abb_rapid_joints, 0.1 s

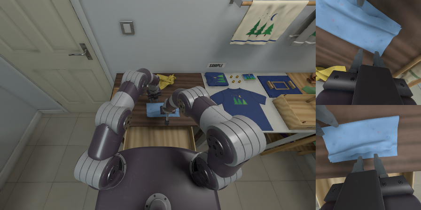R joints -22 15 82 58 -47 10 63, 451 -62 843, 33 0 -94, 8 -100 3, 31. L joints -18 64 13 62 -1 40 -140, 549 29 852, 2 1 -100, -35 94 0, 32. Torso joints 765. Base. Head 0 57. Camera 13 0 1627, 54 0 -84, 0 -100 0
T_ROB_R: MoveAbsJ [-21.9,15.4,82.3,57.5,-47.5,9.6,63.0], vmax, fine, tool0;
T_ROB_R: g_MoveTo 31.3;
T_ROB_L: MoveAbsJ [-18.4,64.3,12.6,62.3,-1.1,39.5,-140.3], vmax, fine, tool0;
T_ROB_L: g_MoveTo 31.9;
Set_torso [764.9];
Set_base [0.0,0.0,0.0];
Set_head [0.1,57.3];

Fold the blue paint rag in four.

T_ROB_R: MoveAbsJ [-23.5,14.7,90.6,47.0,-50.8,10.7,69.1], vmax, fine, tool0;
T_ROB_L: MoveAbsJ [-21.4,69.5,10.6,56.7,-1.3,41.0,-146.1], vmax, fine, tool0;
Set_base [-0.2,0.0,0.0];
